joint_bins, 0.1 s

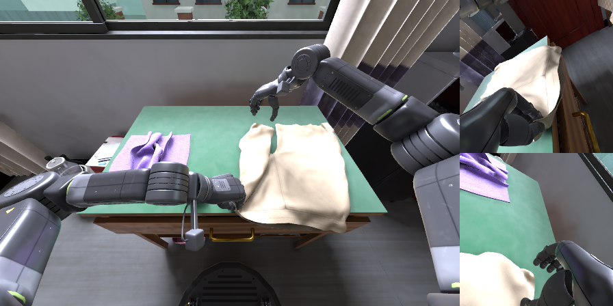R joints 100 31 -77 72 89 -67 -14, 652 -127 285, 4 -9 -100, 61 79 -5, 58, tips 15 12 124, 21 84 125, 4 87 125, -12 86 122, -27 88 109. L joints 74 37 -74 136 56 -65 27, 341 -9 195, 4 -10 -99, -36 93 -10, 0, tips 18 -47 123, 22 -58 128, 4 -50 127, -13 -47 122, -27 -49 109. Torso joints 169. Base. Head 0 39. Camera 171 0 631, 65 0 -76, 0 -100 0

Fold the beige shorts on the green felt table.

125 125 126 129 126 129 131 161 127 125 128 128 130 128 128 128 128 128 128 128 128 128 128 128 128 128 128 128 128 128 0 128 128 128 128 128 128 128 128 128 128 128 128 128 128 128 128 128 128 128 128 128
